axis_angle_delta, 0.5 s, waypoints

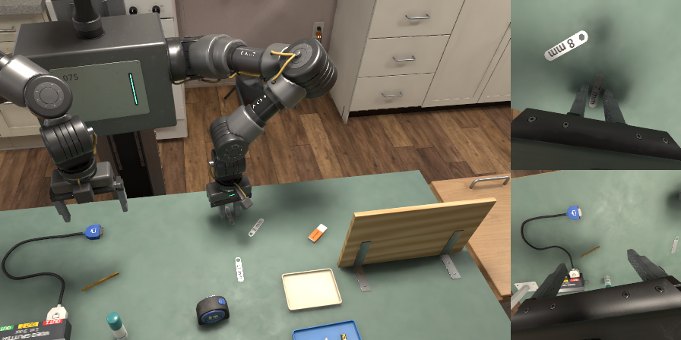R 456 -37 204, 0 0 -100, 0 100 0, 110. L 387 274 12, 0 0 -100, 8 -100 0, 28. Base. Camera 1076 134 917, -66 20 -72, 26 96 3

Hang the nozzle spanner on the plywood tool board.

right position: 0.0 0.0 0.0
left position: 0.0 0.0 -0.2; rotation: -0.88 -0.30 0.38 0.1; gripper: 0.3
base: 0.0 0.0 0.0
